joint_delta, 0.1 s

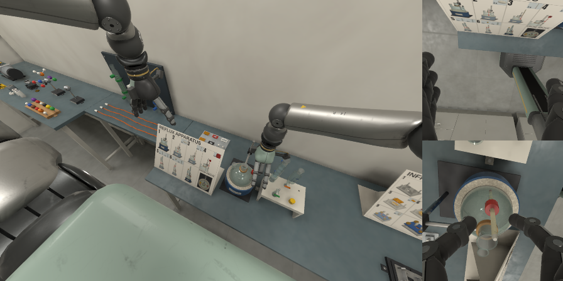R joints 99 8 -117 88 -66 12 -24, 516 -22 238, -5 -1 -100, -97 -24 5, 38, tips 0 -29 145, 23 102 129, 0 27 147, -23 101 131. L joints -4 133 10 124 -65 37 -132, 399 394 488, 0 0 -100, 0 -100 0, 126, tips 0 76 145, 23 -74 147, 0 -74 147, -23 -74 147. Torso joints 928. Base. Camera 125 36 829, 57 27 -77, 43 -90 0

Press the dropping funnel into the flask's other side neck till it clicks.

R541540522533470527509499t500500500i500500500m500500499r500502498 L500500501500500500501500 B500500500
